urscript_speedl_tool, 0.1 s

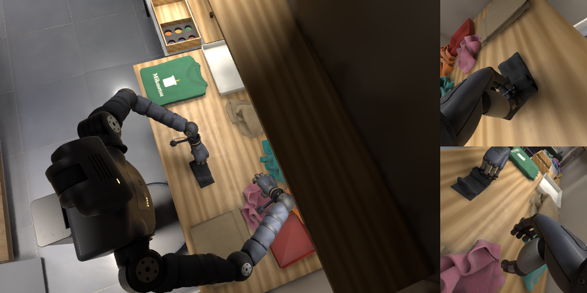R 276 1223 201, 0 100 0, -46 0 89, 55, tips 15 12 124, 21 81 125, 4 82 125, -12 82 122, -28 84 109. L -26 1336 372, -3 100 6, -48 -7 87, 0, tips 18 -45 121, 21 -62 126, 4 -56 124, -12 -52 122, -27 -54 109. Base. Camera 2136, 7 95 32, 100 -7 0

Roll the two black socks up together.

speedl(in_tool([0.000, 0.000, 0.000, 0.00, 0.00, 0.00]), a=5) # right
rq_move(108) # right
set_thumb([0.000, 0.000, 0.000]) # right
set_index([0.000, 0.000, 0.000]) # right
set_middle([0.000, 0.000, 0.000]) # right
set_ring([0.000, 0.000, 0.000]) # right
set_little([0.000, 0.000, 0.000]) # right
speedl(in_tool([0.008, -0.029, -0.045, -0.61, -0.01, 0.16]), a=5) # left
rq_move(255) # left
set_thumb([0.000, 0.000, 0.000]) # left
set_index([0.000, 0.000, 0.000]) # left
set_middle([0.000, 0.000, 0.000]) # left
set_ring([0.000, 0.000, 0.000]) # left
set_little([0.000, 0.000, 0.000]) # left
set_base([0.000, 0.000, 0.00])
